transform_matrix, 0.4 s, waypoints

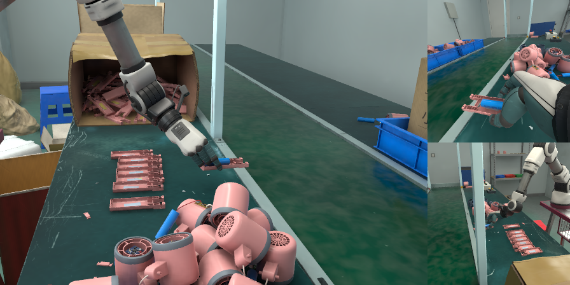R 911 16 70, 61 9 -79, 16 -99 0, 26, tips 15 18 124, 15 72 125, 7 45 63, -10 43 56. Camera 685 -912 457, 22 92 -33, 97 -23 3
matrix: 0.778 0.158 0.608 0.911 0.127 -0.987 0.094 0.016 0.615 0.004 -0.789 0.070; gripper: 0.026; thumb: 0.015 0.018 0.124; index: 0.015 0.072 0.125; middle: 0.007 0.045 0.063; ring: -0.010 0.043 0.056

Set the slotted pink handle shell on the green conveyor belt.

matrix: 0.768 0.221 0.600 1.016 0.173 -0.975 0.138 0.025 0.616 -0.002 -0.788 0.067; gripper: 0.010; thumb: 0.016 0.029 0.122; index: 0.017 0.062 0.123; middle: 0.007 0.044 0.063
